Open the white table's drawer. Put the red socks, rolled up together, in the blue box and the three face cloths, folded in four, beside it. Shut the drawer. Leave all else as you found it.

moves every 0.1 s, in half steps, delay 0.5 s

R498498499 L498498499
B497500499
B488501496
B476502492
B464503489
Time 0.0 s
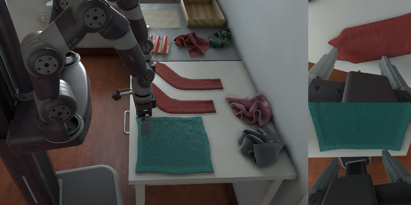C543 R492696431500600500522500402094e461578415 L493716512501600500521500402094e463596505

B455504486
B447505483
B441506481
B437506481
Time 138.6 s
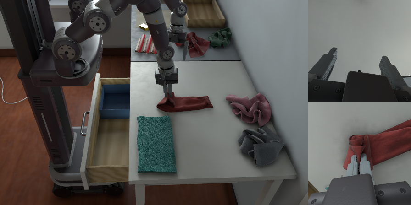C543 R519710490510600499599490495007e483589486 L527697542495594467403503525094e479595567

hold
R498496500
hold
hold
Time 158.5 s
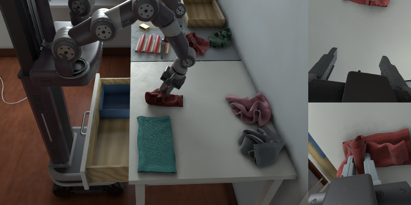C543 R513713495462592511588539473021e493604485 L526696541495594466402503520094e478595567

R518500492497500495500
R518498494499500496500
R520498495499500494500
R520496495498500493500
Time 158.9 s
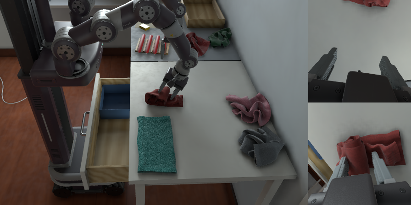C543 R516714494465593511589537473053e494606484 L526696541495594466402503520094e478595567

R518496494498500493500
R515498496
R509498496
R502498499
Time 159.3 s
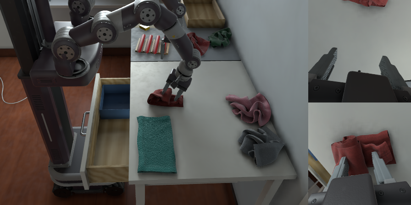C543 R521714493468594510590534472053e494607484 L526696541495594466402503520094e478595567

R500498500
hold
hold
hold
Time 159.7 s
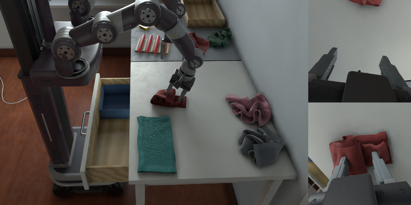C543 R525714492471595509591530472053e495608483 L526696541495594466402503520094e478595567

hold
hold
R496498501
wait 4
R498488500499500496504
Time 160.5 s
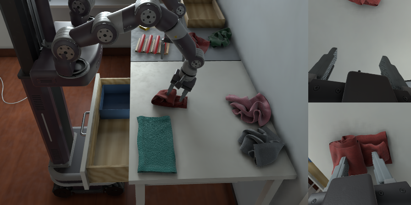C543 R526714491471595509591530472053e495608483 L526696541495594466402503520094e478595567

R498478500496500491511
R496466501495500486500
R491458502494498482509
R480458505493500478500
R469464509493500478511
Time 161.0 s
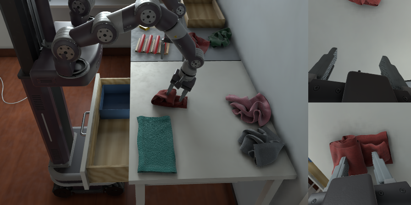C543 R526714492472595509591530472053e495608483 L526696541495594466402503520094e478595567

R465472510491500477500
R465478508491500477504
R469486509493500480500
R478492507495500486500
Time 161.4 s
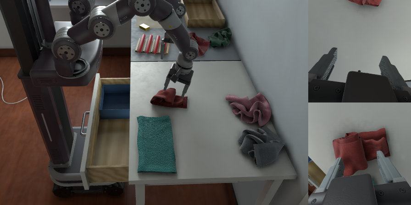C543 R525706492483598505594517472073e490599484 L526696541495594466402502520094e478595567

R489496503
R496498501500500498500
hold
hold
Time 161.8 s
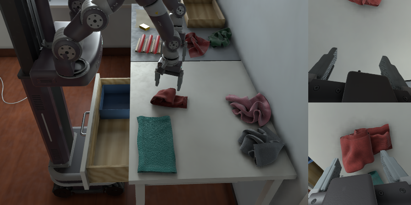C543 R517701494503600499596497471088e478584488 L526696541495594466402503520094e478595567

hold
R492504500499502498500
R485508503496502493500
R483514504493502488500
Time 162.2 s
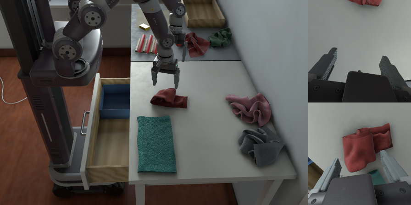C543 R516700495506600499596494471088e476583489 L526696541495594466402503520094e478595567

R481518504492504484500
R487520503492504482500
R493522504496504483500
R499526504497502485500
R500530498497500489500
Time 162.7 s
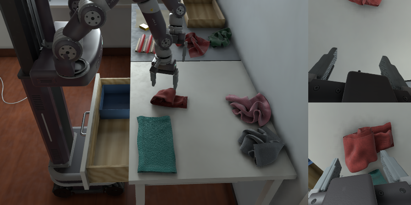C543 R514701495508600497595491470088e476583490 L526696541495594466402503520094e478595567

R503532497496500491500
R505532495498500493500
R505528495498500493500
R505520497
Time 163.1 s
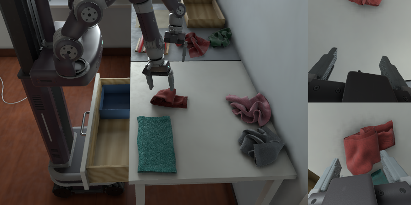C543 R511707496521598493592478469088e474587494 L526696541495594466402503520094e478595567

R500508498
hold
hold
hold
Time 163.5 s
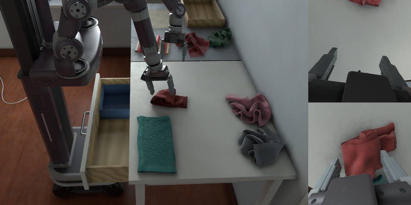C543 R512714496527596491591472469088e472595494 L526696541495594466402503520094e478595567

R502500499499502498490
R509502498499502496478
R509502498
R507502496500500500490
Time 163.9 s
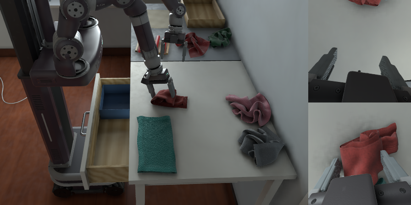C543 R513716496528595490590470469088e472596494 L526696541495594466402503520094e478595567

R507504496500500500490
R509504498500500500490
R509502498500500498490
R507502496500500498490
R507502496500500500490
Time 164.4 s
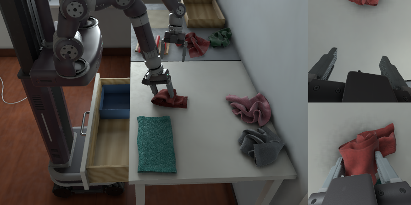C543 R515717495530595489590468469066e472598494 L526696541495594466402503520094e478595567

R507502496500500500490
R507500498500500500490
R507498498500500500490
R502500499500500500490
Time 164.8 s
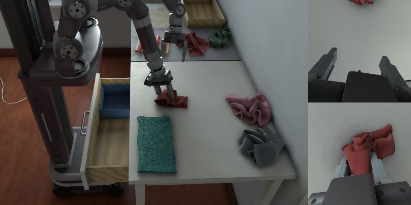C543 R517718494530595490590468469046e473599493 L526696541495594466402503520094e478595567

R500500500500500500490
R498500500500500500490
R498502500500500500490
R500502500500500500491
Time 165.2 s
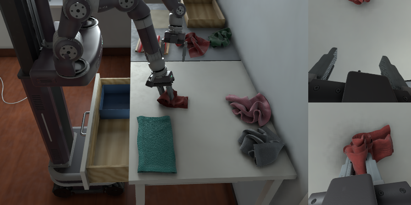C543 R519718494530595490590468469028e475599493 L526696541495594466402503520094e478595567

R498502500500500500491
R498502501500500500492
hold
hold
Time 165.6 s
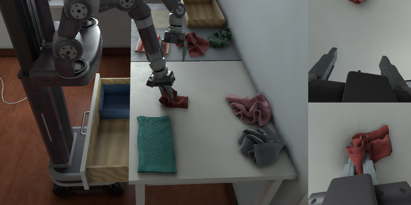C543 R519718493530595490590468469018e475599493 L526696541495594466402503520094e478595567

hold
hold
hold
hold
